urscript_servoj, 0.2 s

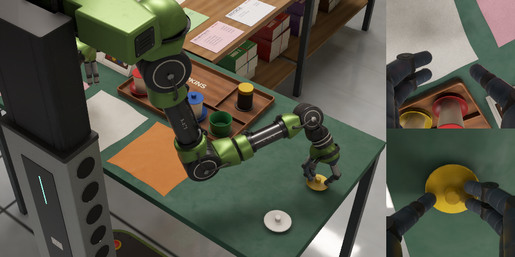R joints 32 9 96 -32 -80 -127, 459 -521 809, 0 0 -100, -7 100 0, 33, tips 0 -26 145, 12 24 146, -12 24 146. L joints 13 -23 143 -25 -88 -145, 322 325 903, 0 0 -100, 58 81 0, 44, tips 0 31 146, 12 -30 147, -12 -30 147. Torso joints 606. Base. Camera -771 -979 2168, 58 45 -67, 61 -79 -1
servoj([0.5522, 0.1580, 1.6682, -0.5561, -1.3990, -2.2185]) # right
rq_move(189) # right
set_thumb([0.000, -0.026, 0.145]) # right
set_index([0.012, 0.024, 0.146]) # right
set_middle([-0.012, 0.024, 0.146]) # right
servoj([0.2268, -0.3959, 2.4932, -0.4426, -1.5383, -2.5359]) # left
rq_move(166) # left
set_thumb([0.000, 0.031, 0.146]) # left
set_index([0.012, -0.030, 0.147]) # left
set_middle([-0.012, -0.030, 0.147]) # left
set_torso([0.606])
set_base([0.000, 0.000, 0.0000])

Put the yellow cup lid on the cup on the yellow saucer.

rq_move(202) # right
set_thumb([0.000, -0.022, 0.145]) # right
set_index([0.012, 0.020, 0.146]) # right
set_middle([-0.012, 0.020, 0.146]) # right
set_base([0.000, 0.000, 0.0002])
